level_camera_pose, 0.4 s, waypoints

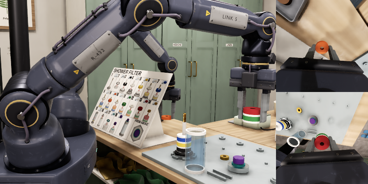R 293 175 771, 0 100 0, 76 1 -65, 44. L 126 300 1322, 0 100 0, 94 0 -34, 44. Base. Camera 365, 0 15 99, 100 0 0
R573544443500600500576501435044 L531575580500600500594500466044 B500500500

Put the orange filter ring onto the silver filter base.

R573544443500600500576501435034 L559554561500600500586500449035
